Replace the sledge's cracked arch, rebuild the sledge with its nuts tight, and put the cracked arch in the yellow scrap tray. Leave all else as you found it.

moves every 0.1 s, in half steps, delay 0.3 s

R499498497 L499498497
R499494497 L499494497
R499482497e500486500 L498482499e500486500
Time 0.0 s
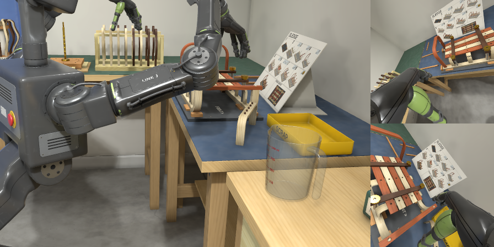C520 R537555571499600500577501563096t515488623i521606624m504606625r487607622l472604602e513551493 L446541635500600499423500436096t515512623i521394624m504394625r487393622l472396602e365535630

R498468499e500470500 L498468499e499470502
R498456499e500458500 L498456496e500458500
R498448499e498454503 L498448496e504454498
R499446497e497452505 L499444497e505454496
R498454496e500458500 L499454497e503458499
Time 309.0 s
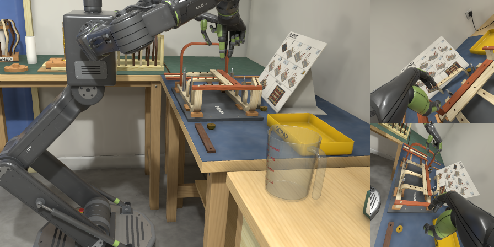C520 R534551551499600500535500594036t515521624i524573625m506573625r490540566l479539560e470530490 L534549658528596491406529519036t515479624i524428625m506427625r490459564l479461559e454524733

L485546596505544506500
L486564585505544506500
L485576575508544506500e480532511
L487582569508544506500e491526506
L488584567508544506500
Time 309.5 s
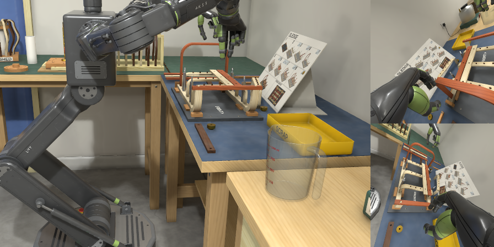C520 R534551552499600500535500594036t515521624i524573625m506573625r490540566l479539560e470530490 L530552683517598486417522552036t515479624i524428625m506427625r490460566l479461560e442534741

L489586565509544504500
L489586563509544504500
L489586563508544503500
L489584563509542501500
L489578558510540500500e533520487
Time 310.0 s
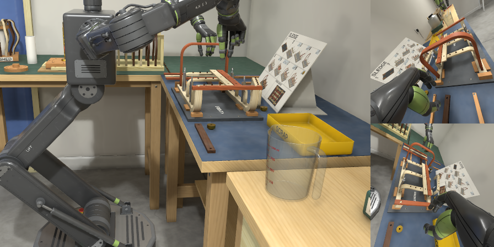C520 R534551552499600500535501594036t515521624i524573625m506573625r490540566l479539560e470529490 L526577705505599488448513584036t515479624i524428625m506427625r490460566l479461560e442544742

L490562546507534500500e529512486
L492544533504524501500
L496522517504512501500
hold
hold
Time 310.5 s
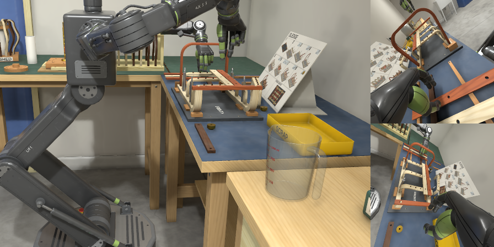C520 R534551552499600500535500594036t515521624i524573625m506573625r490540566l479539560e470530490 L524597719501600493478507597036t515479624i524428625m506427625r490460566l479461560e449548739

hold
hold
hold
hold
L499498497
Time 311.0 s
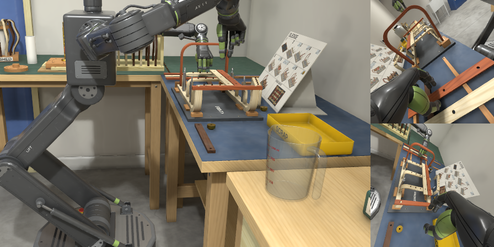C520 R534550552499600500535500594036t515521624i524573625m506573625r490540566l479539560e470529490 L524600721500600495484505599036t515479624i524428625m506427625r490460566l479461560e451549738

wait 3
L498508499
L498518499
L498520499
L498516499
L498510499
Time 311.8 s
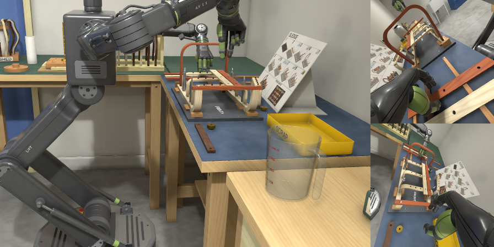C520 R534550552499600500535500594036t515521624i524573625m506573625r490540566l479539560e470530490 L524602721500600495484505599036t515479624i524428625m506427625r490460566l479461560e451550738

hold
hold
hold
Lt500488500i500511500m500511500
hold
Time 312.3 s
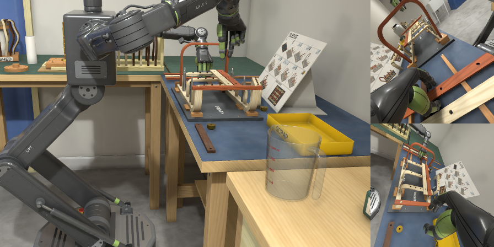C520 R534550552499600500535500594036t515521624i524573625m506573625r490540566l479539560e470530490 L524605721500600495484505599036t515479624i524428625m506427625r490460566l479461560e451551738

Lt500488500i500512500m500512500
Lt501497498i499500499m500499499
Lt501489496i499503498m500502497r500499498l500499498
Lt502481493i498506497m499505496r500500497l501500497
Li499508497m499507497l501499497
L497494501i499510497m500509497r500500497l501499497
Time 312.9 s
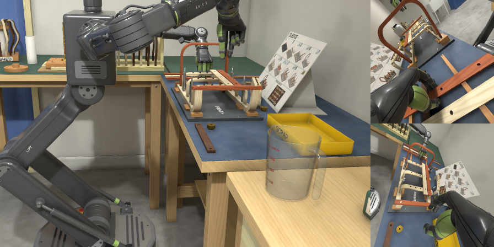C520 R534550551499600500535500594036t515521624i524573625m506573625r490540566l479539560e470530490 L524605721500600495484505599023t515473625i524435626m506435626r490460566l479461559e451551738

L497476501m500509497r500500497
L499452497l500500498
L500424486498496499500r499500497l500500498
L500402471496492499500e491466506
L503392453494486498500r500499497l500499498e489462505
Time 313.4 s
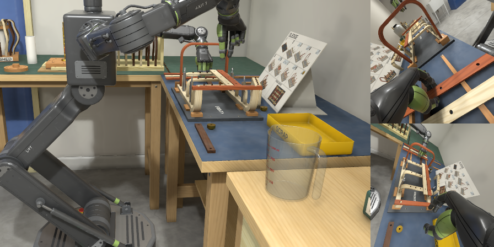C520 R534551552499600500535500594036t515521624i524573625m506573625r490540566l479539560e470530490 L524602721500600495484505599021t515471624i524435625m506435625r491460561l479460555e451550738

L505394440494482498500e488466504
L503398432492480497500
L504400427492478497500r499499499l500499499
L506400424491478499500
L506404421491476496500
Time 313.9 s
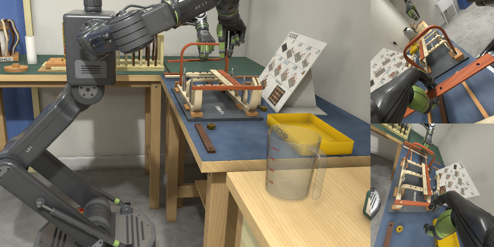C520 R534551551499600500535501594036t515521624i524573625m506573625r490540566l479539560e470530490 L525576709502600491472509596021t515471624i524435625m506435625r490459557l479459552e447541740

L506416417491474496500r500498499e501468496
L509426409491472496500e508464491
L513450400493468495500
L518474393493466495500
L517490390492464494500
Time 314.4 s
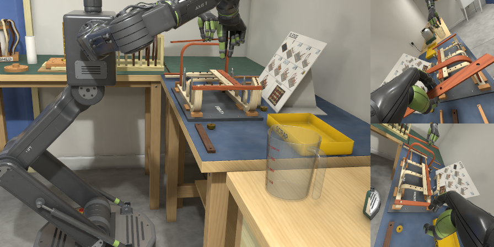C520 R534550552499600500535500594036t515521624i524573625m506573625r490540566l479539560e470529490 L527551687508598484452518586021t515471624i524435625m506435625r490457556l478458551e448532738

L515498389492462494500e529466476
L514504388493462493500e535456466
L514508388494462491500e546452454
L511516391496458492500e554450442
L506526395496454492500
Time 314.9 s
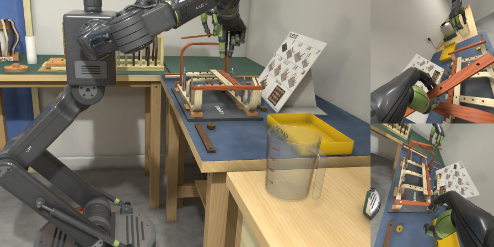C520 R534551551499600500535501594036t515521624i524573625m506573625r490540566l479539560e470530490 L533546658519597483427525564021t515471624i524435625m506435625r490457556l478458551e456524732

L497540416496448492500
L489554439496440492500
L482566463497436491500
L476574481498438489500
L478574504498452492500e546514430
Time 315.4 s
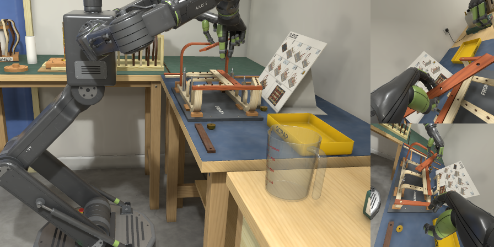C520 R535551551499600500535500594036t515521624i524573625m506573625r490540566l479539560e470530490 L535554631531595491410532528021t515471624i524435625m506435625r490457556l478458551e473513712

L481574516499466494500e533522455
L489558516499480497500
L493542510
L497522505
hold
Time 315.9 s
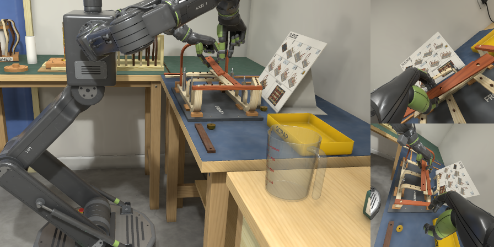C520 R534551551499600500535500594036t515521624i524573625m506573625r490540566l479539560e470529490 L531574629539592506409540486021t515471624i524435625m506435625r490457556l478458551e484518697

hold
hold
L497500501498500499500
L498504503496500499500
L498506503
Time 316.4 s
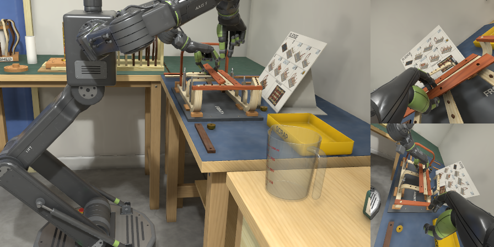C520 R534551551499600500535500594036t515521624i524573625m506573625r490540566l479539560e470529490 L530578630539592506409540485021t515471624i524435625m506435625r490457556l478458551e485520696

L498508503498500499500
L496510502498500499500
L496510502
L499506502
L499504502
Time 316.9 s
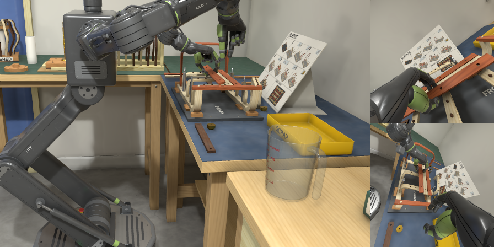C520 R534551551499600500535500594036t515521624i524573625m506573625r490540566l479539560e470529490 L530580630540592504410540484021t515471624i524435625m506435625r490457556l478458551e486522697

L499502502
L500500500
L501498503
L501498506
hold
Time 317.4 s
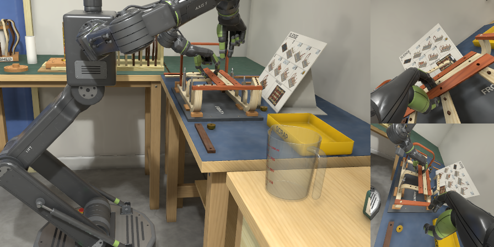C520 R534551551499600500535500594036t515521624i524573625m506573625r490540566l479539560e470529490 L530582630540592504410540484021t515471624i524435625m506435625r490457556l478458551e486523697

L502498501
hold
hold
hold
Lt500491498i499504499m500504499
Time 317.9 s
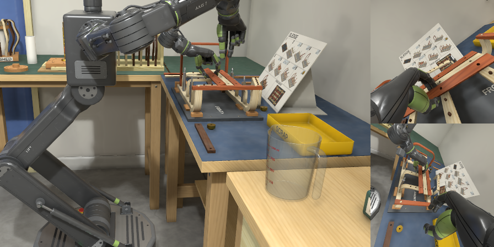C520 R534551551499600500535500594036t515521624i524573625m506573625r490540566l479539560e470529490 L531582630539592504410540484021t515471624i524435625m506435624r490457556l478458551e486523697

L499498502500498500500t500499500i500500501m500501500
Lt500502500i500498500m500498500
L499494502500502500500t500504500i500496500m500496500
L498474503t500505500i500494500m500494500r500501502l500501501e491480506
L497446508t501505500i500495500r500503503l500500503e482464512
L495422525499508502500t501503500r500501505l500501504e462458542
L492412543499518504500t500501500m500498501r500501504e439460575
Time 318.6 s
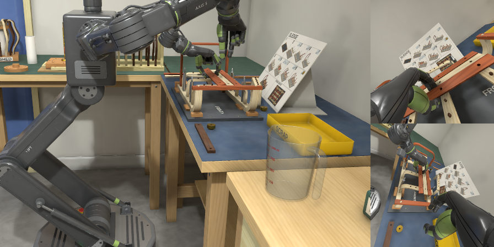C520 R535551551499600500535500594036t515521624i524573625m506573625r490540566l479539560e470529490 L531581630539592504409539484028t514475624i524432625m506432625r490457556l478458551e485521697

L492412565499526504500i500499500l501503504e418472599
L492418579500530507500r500500502l501502503
L492422589500534507500r500500502l501501503
L491432591502534508500r500500502
L491446598502536508500r500500502
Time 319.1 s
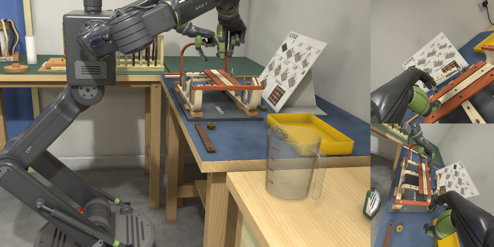C520 R534551551499600500535500594036t515521624i524573625m506573625r490540566l479539560e470530490 L530563639537593500407537495036t515479624i524428625m506428625r490459561l478460556e473513712

L490464602502538508500r500500502l500500501
L490492607504540508500r500500502
L490518607504540508500e434550540
L490540600505540506500e449548528
L490554593505540506500e465544519
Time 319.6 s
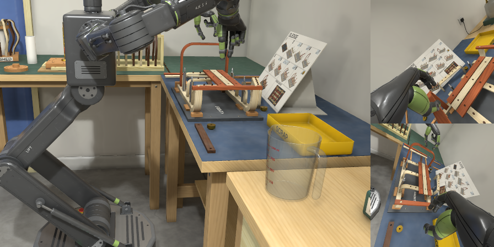C520 R534551551499600500535500593036t515521624i524573625m506573625r490540566l479539560e470530490 L528547664528596490408529526036t515479624i524428625m506427626r490459565l479461559e446520736

L490562585507540507500
L492568579507540507500
L493572578508540506500
L493572578507540505500
L493572578508540503500
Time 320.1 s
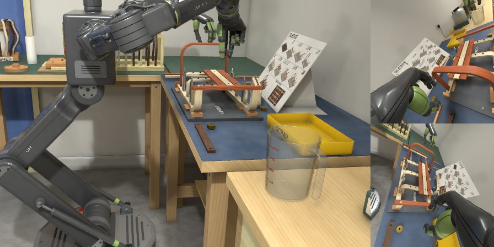C520 R534550552499600500535500594036t515521624i524573625m506573625r490540566l479539560e470529490 L525560693515598486424520562036t515479624i524428625m506427626r490459566l479461560e434535744

L493574578509540504500
L492574575509540504500
L492574575509540501500e542514488
L492570572509538501500e545512485
L491566569509536501500
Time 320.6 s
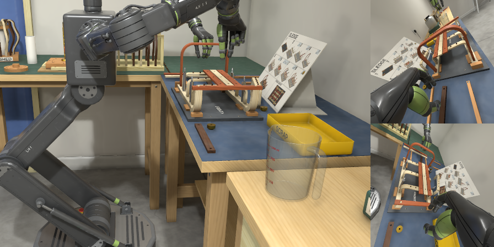C520 R534551552499600500535500594036t515521624i524573625m506573625r490540566l479539560e470529490 L523581714505599488451513586036t515479624i524428625m506427626r490459566l479461560e439541743

L493554556509530501500
L496538541507522500500
L498518520
hold
hold
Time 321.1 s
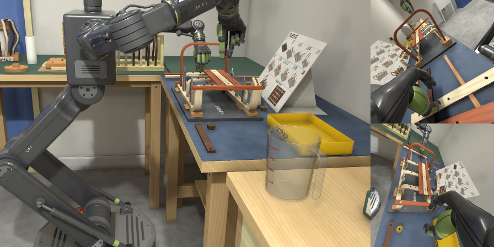C520 R534550552499600500535500594036t515521624i524573625m506573625r490540566l479539560e470529490 L522598731501600493479507598036t515479624i524428625m506427626r490459566l479461560e449545739

hold
L499506502500496500500
L498514503500494500500
L498518503
L498518499500498500500
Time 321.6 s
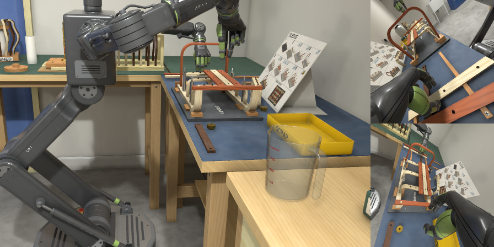C520 R534550552499600500535500594036t515521624i524573625m506573625r490540566l479539560e470529490 L522600734501600495483505598036t515479624i524428625m506427626r490459566l479461560e452546738

L498512499
L498502499
hold
hold
Lt500488500i500512500m500513500
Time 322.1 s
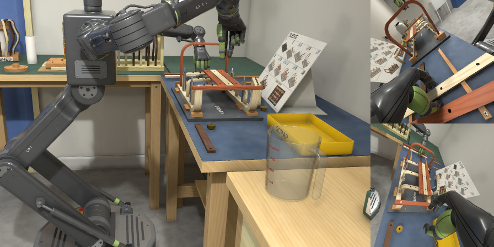C520 R534550552499600500535500594036t515521624i524573625m506573625r490540566l479539560e470529490 L522605734500600495480505598036t515479624i524428625m506427626r490459566l479461560e451548738

hold
Lt500489500i500512500m500512499
Lt501497499i499502499m500503498
Lt501488496i499504498m500505497r500500498l500499498
Lt502481494i498507497m499507496r500500497l501500497
Lt502479493i499508497m499509496r500500497l501499497
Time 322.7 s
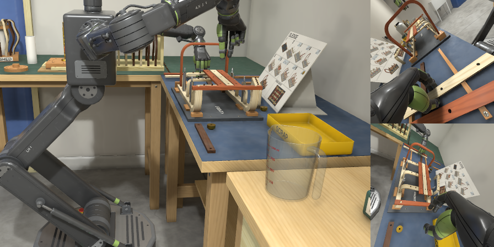C520 R534550552499600500535500594036t515521624i524573625m506573625r490540566l479539560e470529490 L522604734500600495480505598022t515473625i524436626m507436627r490459566l479461560e451548738

L498494499t502480494i499510497m499511496r500500497l501499497
L498476499r500500497
L498454496r500500497l500500498
Re500502500 L499428484498496499500e485468507
L498408467497490501500m500510496r500499497l500500498
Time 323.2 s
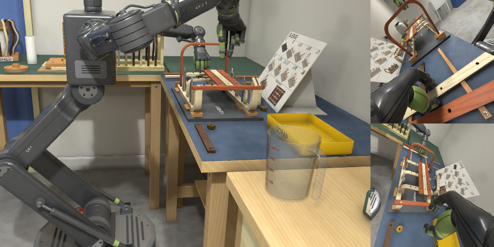C520 R534550552499600500535500594036t515521624i524573625m506573625r490540566l479539560e470529490 L522605734500600495480505598021t515472624i524436625m506436626r490459562l479460556e451548738

L496404446496482499500
L494408428494476498500r500499498l500499498
L495414419492474497500
L494418416492474497500r499499498l500499499
L494418413492474497500e469474506
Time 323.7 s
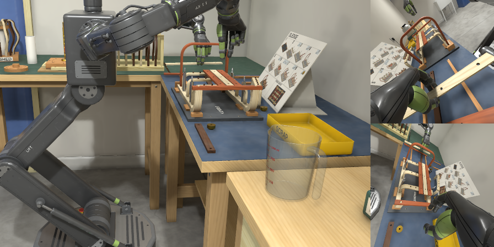C520 R534551552499600500535500594036t515521624i524573625m506573625r490540566l479539560e470530490 L521583725502600493471508595021t515472624i524436625m507436626r490459558l479460553e443540741

L494420413492472497500
L493420411491472496500
L495424409492472494500
L496434407493470495500
L499444402493470495500
